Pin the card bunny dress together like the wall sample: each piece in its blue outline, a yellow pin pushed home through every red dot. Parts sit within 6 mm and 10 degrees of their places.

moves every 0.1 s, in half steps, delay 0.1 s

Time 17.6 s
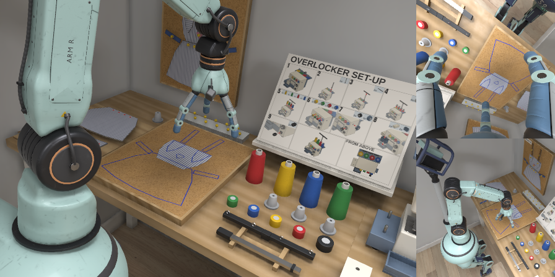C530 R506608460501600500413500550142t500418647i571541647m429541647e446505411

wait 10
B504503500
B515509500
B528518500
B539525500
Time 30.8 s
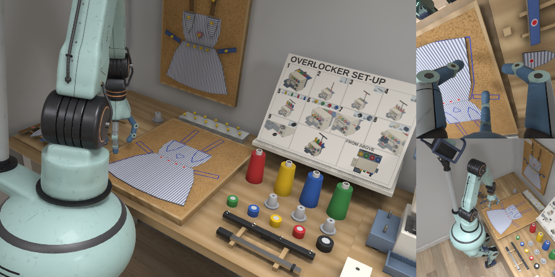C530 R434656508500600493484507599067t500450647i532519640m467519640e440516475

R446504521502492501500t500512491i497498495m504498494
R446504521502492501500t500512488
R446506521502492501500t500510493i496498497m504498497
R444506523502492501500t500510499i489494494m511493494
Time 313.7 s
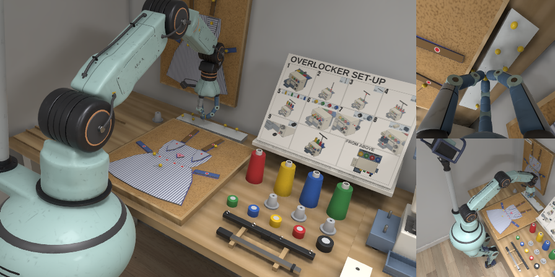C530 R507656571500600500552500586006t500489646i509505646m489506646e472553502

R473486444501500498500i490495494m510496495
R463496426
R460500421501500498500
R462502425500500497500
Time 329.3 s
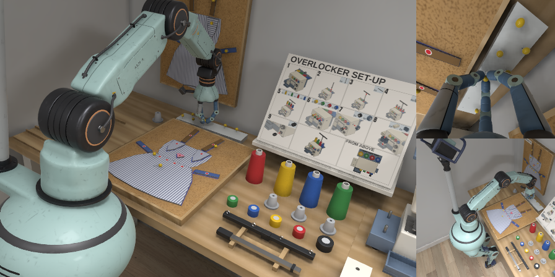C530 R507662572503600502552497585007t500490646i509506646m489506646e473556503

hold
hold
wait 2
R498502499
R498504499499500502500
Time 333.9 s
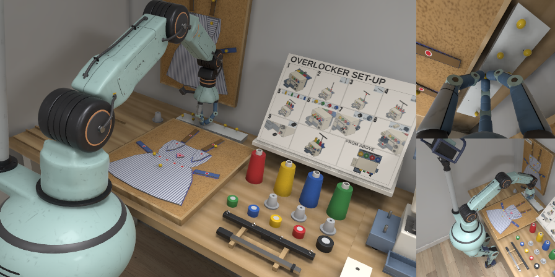C530 R507663572500600500552500586005t500489646i509505646m492505646e473558504

R500484500
R500478500
R500476500
R500478500
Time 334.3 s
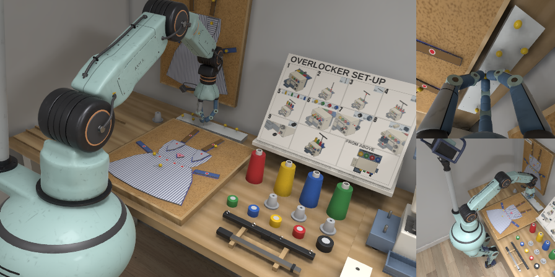C530 R507659572500600500552500586005t500489646i509505646m492505646e473556503

R500484500
R500492500
hold
hold
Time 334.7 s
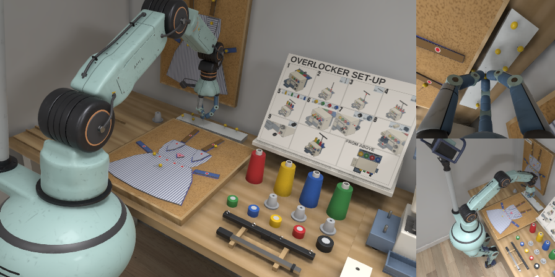C530 R507657572500600500552500586005t500489646i509505646m492505646e472554503

hold
R492492484
R486484466499500502500
R476486446
R467496432498500503500
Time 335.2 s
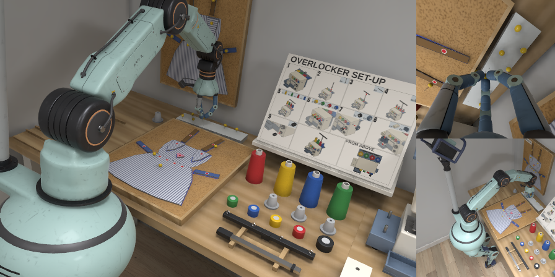C530 R505655567500600500552500586005t500489646i509505646m492505646e471547499

R463502424496500505500
R466502426496500505500
R474502442
R482502461498500503500
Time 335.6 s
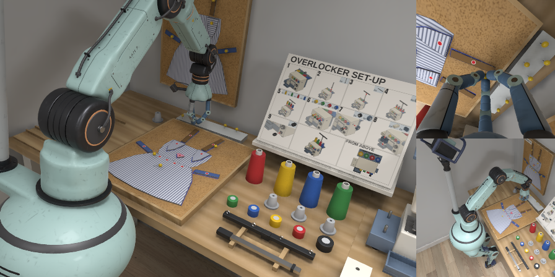C530 R497655551498600498552503586005t500489646i509505646m492505646e468537492

R492500481
R498500496
hold
hold
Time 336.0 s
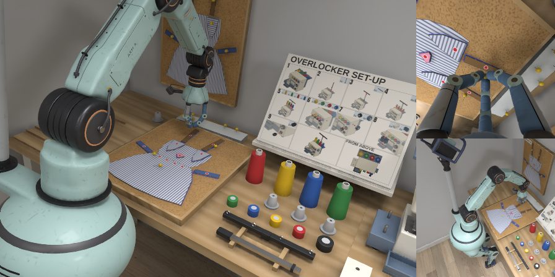C530 R496655548496600497552504586005t500489646i509505646m492505646e468536491

hold
R500506500498500499500
R500512500
R500514500
R500512500
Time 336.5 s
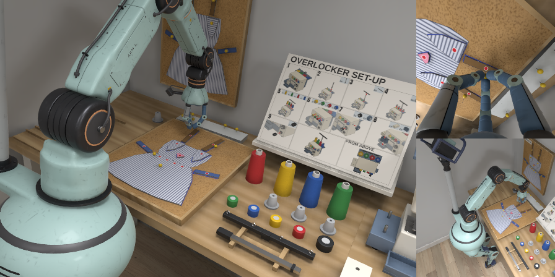C530 R496657548497600497552505585005t500489646i509505646m492505646e468537492

R500510500
R500506500
hold
hold
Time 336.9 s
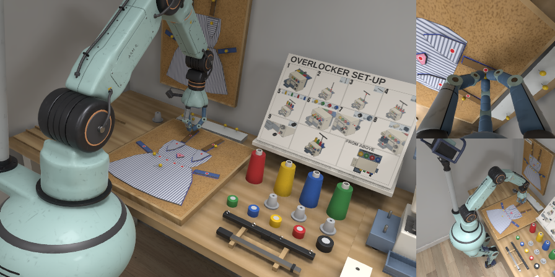C530 R496658548497600497552505586005t500489646i509505646m492505646e468538492

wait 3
R500502500
hold
R500502500
R500502500
hold
R500502500
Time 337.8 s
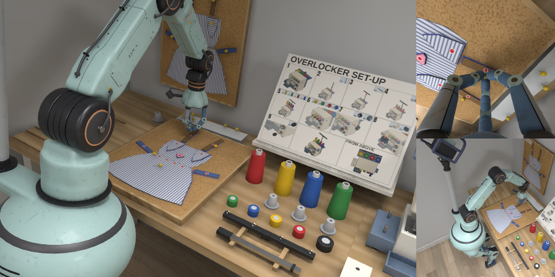C530 R496659548497600497552505586005t500489646i509505646m492505646e468538492

Ri490496494m509493494
R500502500
R500500500
hold
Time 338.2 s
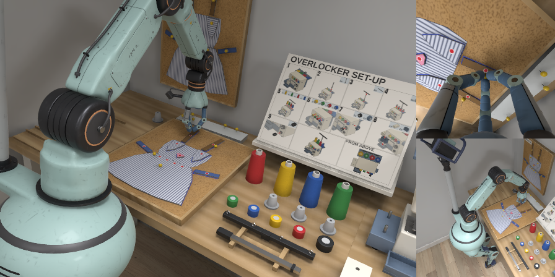C530 R496659548497600497552505586004t500489646i509506646m491504646e468538492

hold
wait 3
Rt500510495i488493493m513493492
Rt500518490i479488486m522488484
R500502500t500523485i472484478m529484476
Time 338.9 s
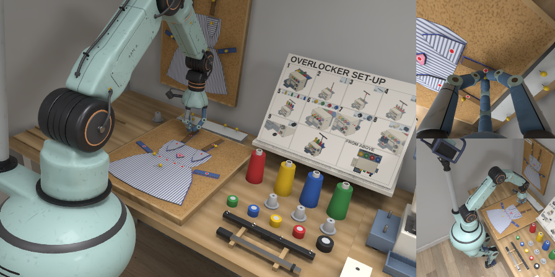C530 R496659548497600497552505586004t500490646i508505645m492504646e468538492

Ri472484477m529484475
Rt500518488i476486480m525486479
Rt500518488i476486479m526486478
Ri475485479
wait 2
R500506497t500497501i500500501m501500500
R500508497t500506497i489493493m512493493
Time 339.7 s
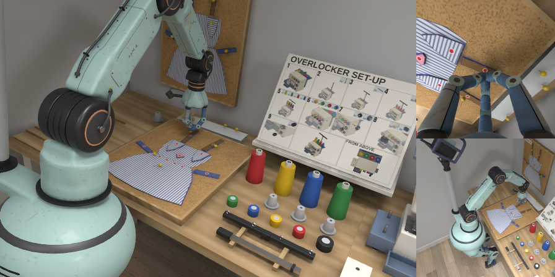C530 R496659548497600497552504586000t500494644i506504644m494503645e468538492

R500510497t500515490i479487483m522487483
R500512497t500512493i483490487m518490487
R500514497t500507496i488493492m513493492
R500514497501500498500t500503499i493496496m508496496
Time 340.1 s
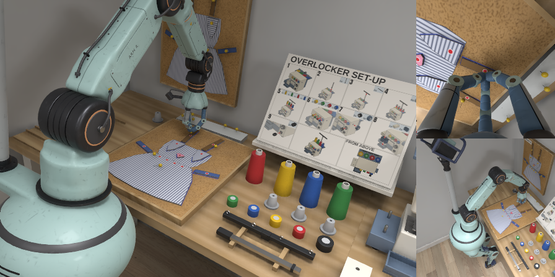C530 R496660548497600497552504586000t500494644i506503645m494503645e469539493

R500512497t500501500i496498498m504498498
R500512497t500501500
R500512497
R500512497t500499501i499499500m502499500
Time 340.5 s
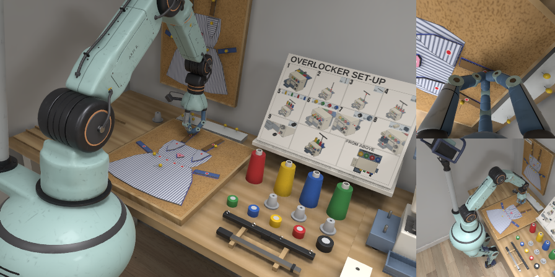C530 R496662548498600498552503586000t500493645i506504645m493503645e469539493

Rt500502499i496497498m505497497
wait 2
R500508497
R500510497
R500512497
R500512497500500500500
R500512497
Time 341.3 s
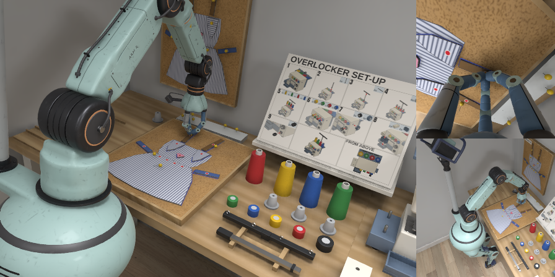C530 R496662548498600498552503586000t500492645i506504645m493503645e469539493

Rm505498498
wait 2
R501504498t500501500i498499499m503499499
R500492500t500499500i499500500m501500500
R502478507t500498500i502501500m498501500
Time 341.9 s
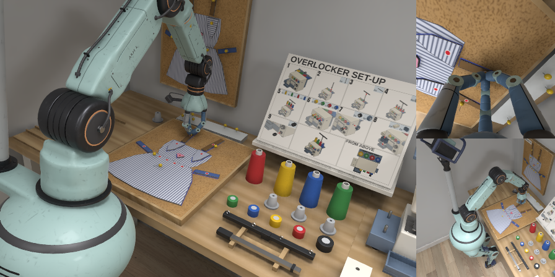C530 R496662548498600498552503586000t500492645i507504645m493504646e469539493

R505466519t500492500i508504500m493504500
R513470545t500492501i508504501m492505501
R521482571503500500500t500493501i507504501
R527496586504500498500t500496501m496503501
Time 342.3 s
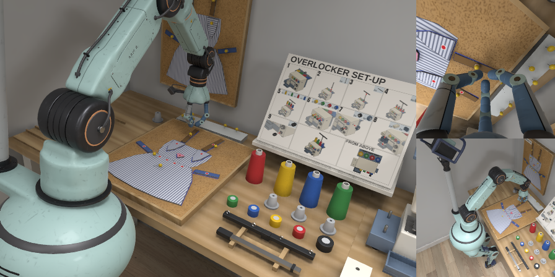C530 R498656557498600499552502586016t500484646i514508646m486508646e469541495

R528504592502500497500
R526510591502500497500
R524510587
R520508569504500498500
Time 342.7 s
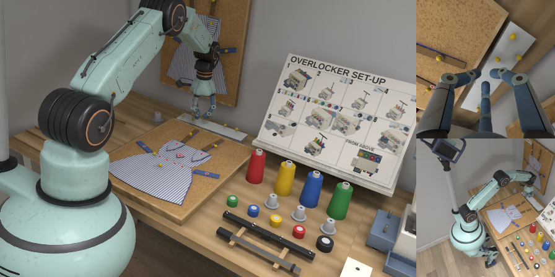C530 R504657577499600500552501586020t500482646i515509646m484509647e471558505

R513504545
R507500523
R502500507501500498500
hold
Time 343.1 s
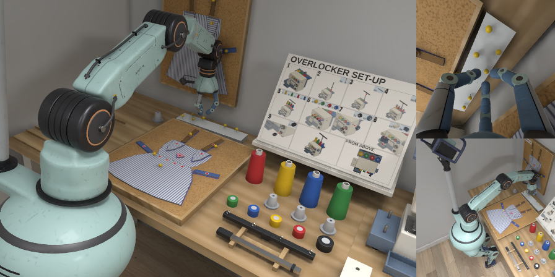C530 R506658583500600501552499585020t500482646i515509646m484509647e472565508

R500500500
hold
hold
R500512500
R500522500
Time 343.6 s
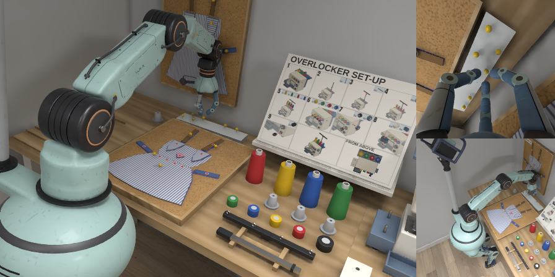C530 R506659583501600501552499586020t500482646i515509646m484509647e472565508

R500526503501500498500
R500524503
R500516500
hold
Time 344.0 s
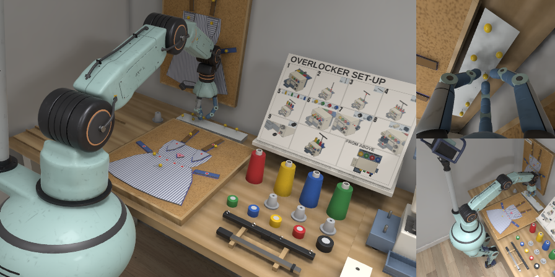C530 R506663583501600501552498585020t500482646i515509646m484509647e472568509

hold
Rt500505500i496498500m504497500
hold
Rm504497500
Rt500505500i496498500m505497500
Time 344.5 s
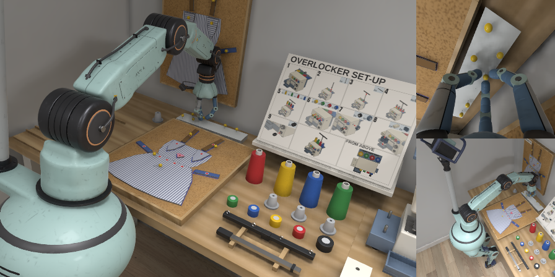C530 R506663583501600502552498586013t500486646i513507646m487507647e472567509

Rt500504500i496498500m505498500
Rt500504500i496498500m505498500
Rt500501500i499499500m502499499
Rt500503498i495497497m506497496
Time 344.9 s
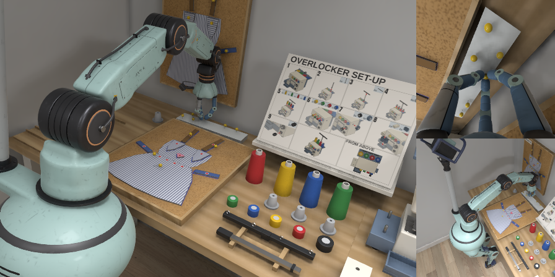C530 R506663583501600502552498586007t500489647i511506647m490506648e472567509

Rt500507496i491495494m510494493
Rt500508495i489494493m512493493
Rm511494494
hold
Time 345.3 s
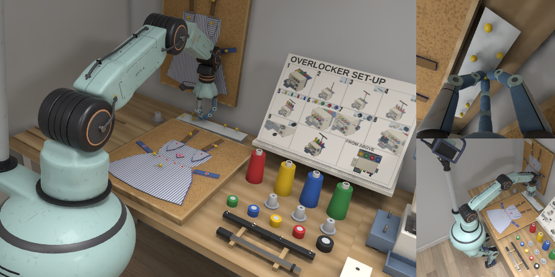C530 R506663583501600502552498586005t500490646i510505646m491504646e472567509

Rt500507497
hold
hold
R500496500
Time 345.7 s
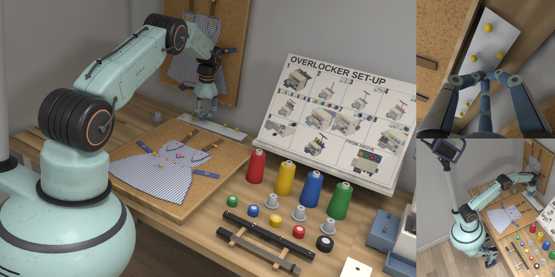C530 R506663583501600502552498586005t500490646i510505646m491504646e472567509

R500490500
R500484500
R500480500
R500478500
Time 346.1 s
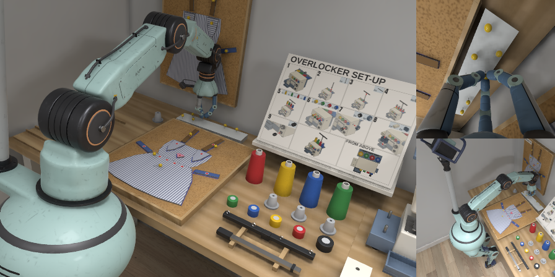C530 R506660583501600502552498586005t500490646i510505646m491504646e472566508

R500476500
R500482500
R500492500
hold
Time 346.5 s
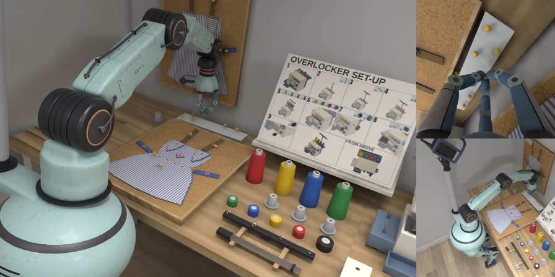C530 R506657583501600502552498586005t500490646i510505646m491504646e472564508

hold
hold
R490492480
R481484455
R471486430
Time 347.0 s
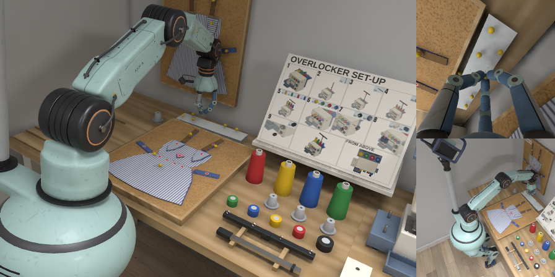C530 R504655579501600502552498586005t500490646i510505646m491504646e471557505

R463496411503500500500
R459500403
R459500400
R459502400500502500500
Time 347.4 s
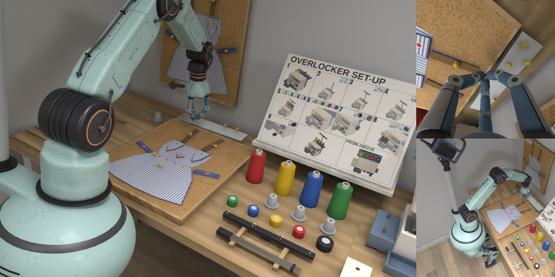C530 R496655559502600504552496585005t500490646i510505646m491504646e466538494

R459502400501502498500
R457502401
R461502407500500500500
R469502423
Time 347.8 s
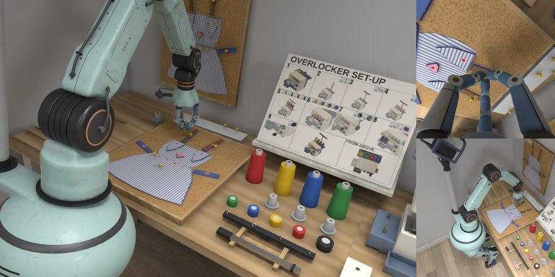C530 R487655537503600506552494585005t500490646i510505646m491504646e462526483

R477500447500500500500
R490500474
Ri490496495m511495494
hold
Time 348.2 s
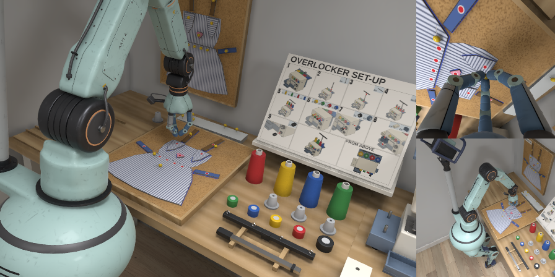C530 R484655530503600506552493585005t500490646i510505646m491504646e460523479

hold
hold
R500506500500498503500
R499512502
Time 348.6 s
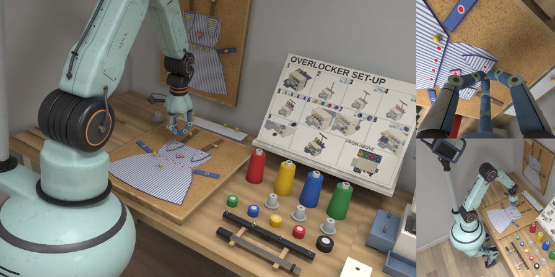C530 R484655530502600506552494585005t500490646i510505646m491505647e461523479

R500516503
R500514500
R500510500
R500506500
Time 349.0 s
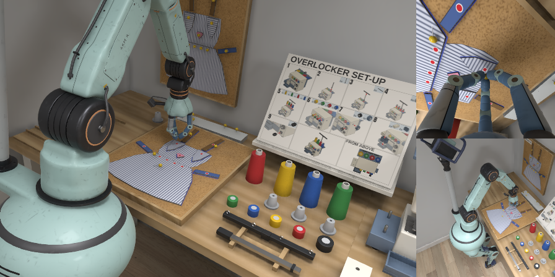C530 R484658531502600506552494585005t500490646i510505646m491505647e462525481

hold
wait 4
R500502500
hold
R500502500
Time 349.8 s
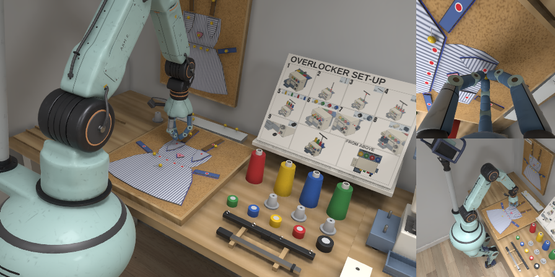C530 R484659531502600506552494585005t500490646i510505646m491505647e462525482

R500502500
R500500500
hold
hold
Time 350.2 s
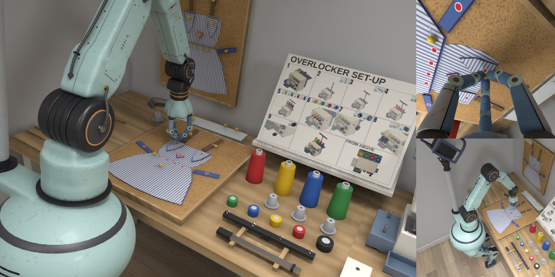C530 R484659531502600506552494585005t500490646i510506646m491505647e462525482

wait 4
Rt500513492i482491488m518491488
R500502500t500521487i473486479m527486479
Rt500522485i471484476m530484476
hold
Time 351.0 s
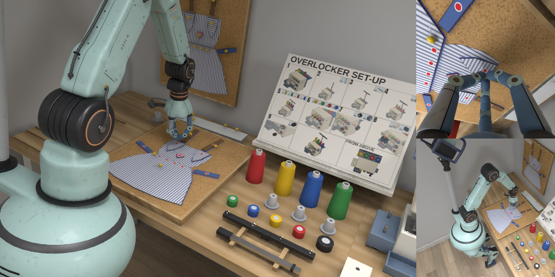C530 R484659531502600506552494585002t500492645i509505645m492504646e462525482

Rm529485476
hold
Rm530485475
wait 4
R500502500
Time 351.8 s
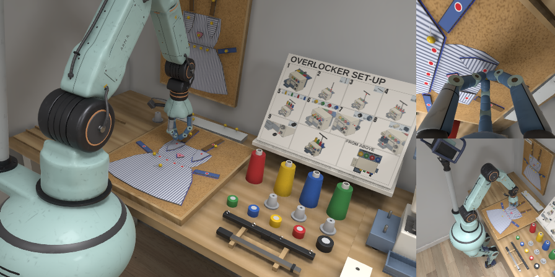C530 R484659531502600506552494585002t500492645i509505645m491505646e462525482

hold
R500502500
hold
hold
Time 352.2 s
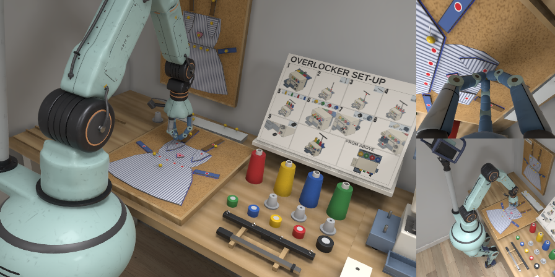C530 R484659531502600506552494585002t500493645i509505645m492505646e462525482

R500502500
Rt500519487i471485476
R500504500
hold
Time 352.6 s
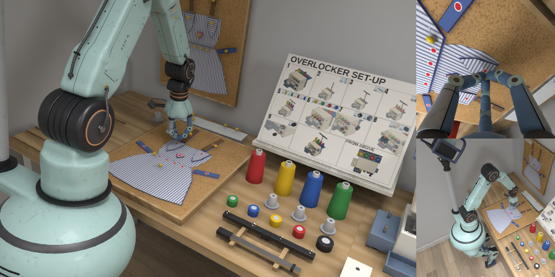C530 R484660531502600506552494585003t500492645i509505645m491505646e462526482

hold
R500502500
hold
R500504500
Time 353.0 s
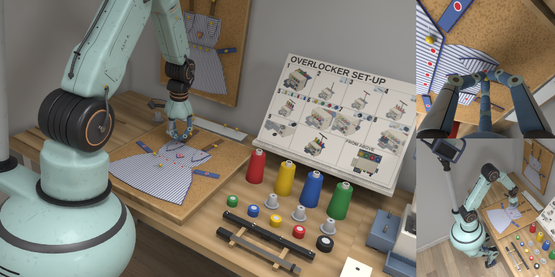C530 R484660531502600506552494585004t500492645i509506646m491505646e462526482

hold
Rt500520487m532486474
hold
hold
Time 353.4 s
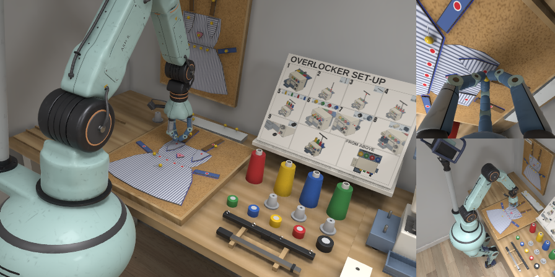C530 R484660531502600506552494585004t500492645i510506646m491505646e462526482

R500496500t500516491i474487481m528489480
R500494500t500513493i477489485m524491484
R500490500t500511494i480491487m522492486
R500486500t500510495i481492488m520493488
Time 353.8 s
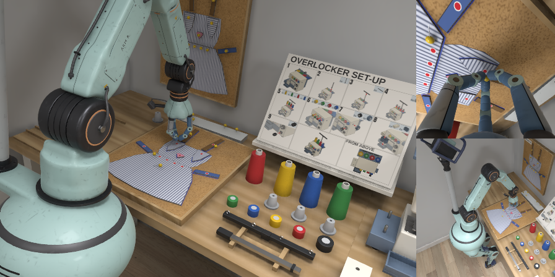C530 R484659531502600506552494585005t500491645i510506646m491505646e462525482

R500480500t500509496i482493489m519494489
R500478500t500508496i483493490m518494490
Rt500507496m517495490
R500496500i484494491m517495491
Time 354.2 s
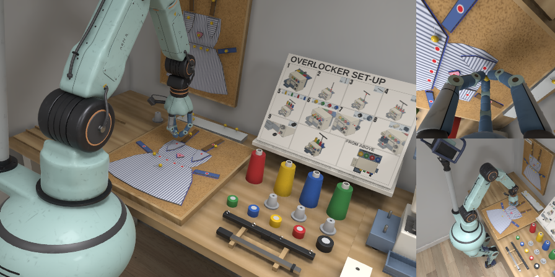C530 R484655530502600506552494585005t500491646i510506646m491506647e461523479

Rt500507497m516495491
Rt500506497i485494491
hold
hold
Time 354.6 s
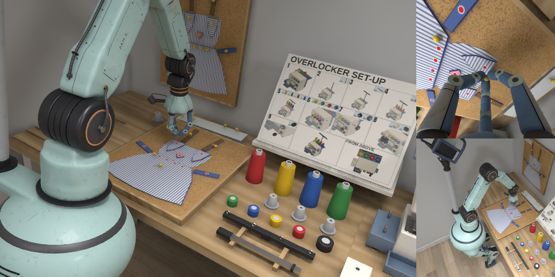C530 R484655530502600506552494585006t500491646i510506646m491506647e461523479

R513500515i485494492
R528500532497500500500
R543502546
R551500555497500500500m515495492
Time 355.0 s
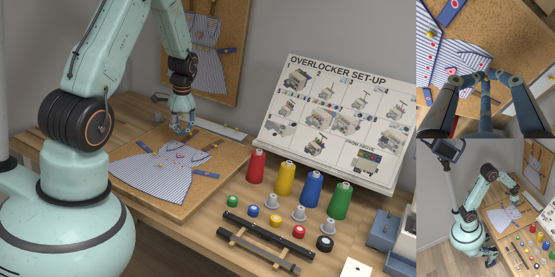C530 R488655535502600505552495586006t500491646i511506646m491506647e463527483

R553500556496500502500
R554500557496500502500
R554500557497500500500
R553500556497500500500
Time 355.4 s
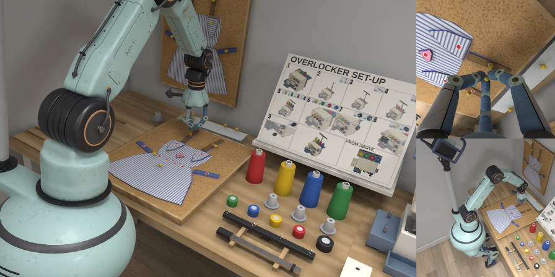C530 R500655547500600502552499586006t500491646i511507646m491506647e469536490

R553502556
R550506553498500499500t500505498
R546508548
R543508543
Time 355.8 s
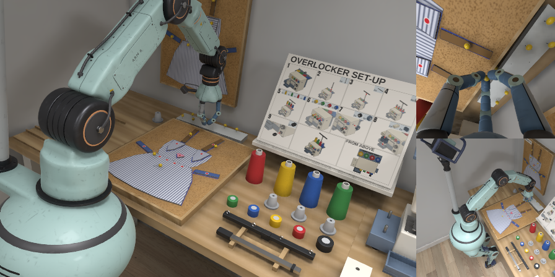C530 R511656559500600499552501586006t500490646i511506646m491506647e475548497

R536508535
R526506528
R515504517
hold
